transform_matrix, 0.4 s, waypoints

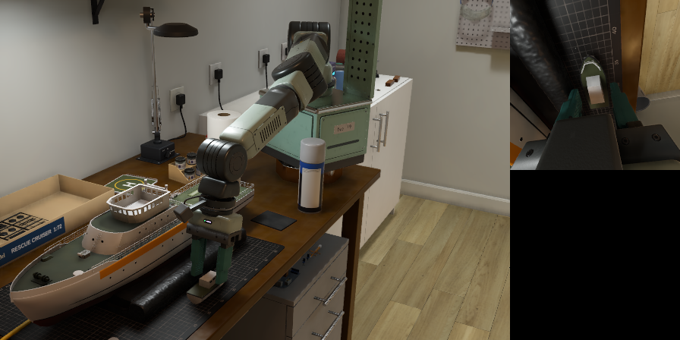R 581 380 43, 19 8 -98, -41 91 0, 46. Camera 1101 1234 641, -55 -75 -36, -81 58 2
matrix: -0.891 -0.412 0.188 0.581 -0.404 0.911 0.085 0.380 -0.206 0.000 -0.979 0.043; gripper: 0.046

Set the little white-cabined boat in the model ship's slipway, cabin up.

matrix: -0.891 -0.413 0.188 0.581 -0.403 0.911 0.087 0.380 -0.207 0.001 -0.978 0.039
